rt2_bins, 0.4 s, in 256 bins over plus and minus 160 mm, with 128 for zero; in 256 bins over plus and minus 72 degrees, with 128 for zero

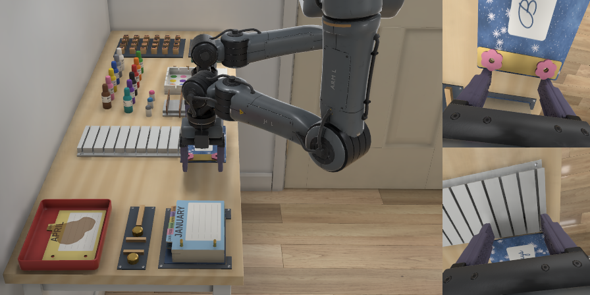R 288 -199 76, 0 3 -100, -100 -1 0, 76. L 286 5 74, 0 -3 -100, -100 -1 0, 75. Base. Camera 232 1183 872, 1 -84 -54, -100 -1 1

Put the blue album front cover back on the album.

0 127 189 128 128 128 128 50 128 190 129 128 128 128 53 128 128 128
